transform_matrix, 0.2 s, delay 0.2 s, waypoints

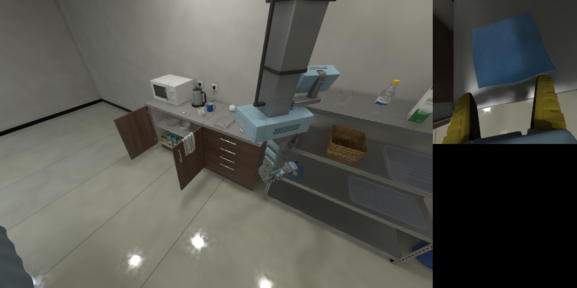R 594 222 584, 45 37 -82, 63 -78 0, 92. Base. Camera -483 -564 1816, 27 74 -62, 94 -34 0
matrix: 0.633 0.631 0.449 0.594 0.513 -0.776 0.366 0.222 0.579 -0.001 -0.815 0.584; gripper: 0.092
base: 0.000 0.000 0.000

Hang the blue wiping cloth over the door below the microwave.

matrix: 0.640 0.610 0.468 0.625 0.494 -0.792 0.359 0.229 0.589 0.001 -0.808 0.582
